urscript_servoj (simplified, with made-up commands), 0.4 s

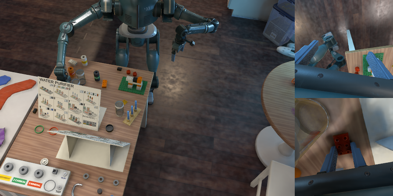R joints 72 56 -94 56 -88 68 -68, 510 -497 14, 1 -1 -100, 93 -37 1, 31. L joints 72 68 -57 127 95 -107 -66, 347 277 242, 0 0 -100, 83 -56 0, 110. Torso joints 376. Base. Camera 1677 15 1567, -58 3 -81, 0 100 4
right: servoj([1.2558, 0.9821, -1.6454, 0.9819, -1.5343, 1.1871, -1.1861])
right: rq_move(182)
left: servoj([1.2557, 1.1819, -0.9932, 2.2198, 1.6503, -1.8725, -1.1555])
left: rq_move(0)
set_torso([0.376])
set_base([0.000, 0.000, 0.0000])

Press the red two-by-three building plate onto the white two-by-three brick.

right: servoj([1.2922, 1.0099, -1.6405, 1.0265, -1.5451, 1.2256, -1.1677])
right: rq_move(255)
left: servoj([1.2555, 1.1834, -0.9928, 2.2209, 1.6507, -1.8718, -1.1557])
set_base([0.000, 0.000, -0.0003])
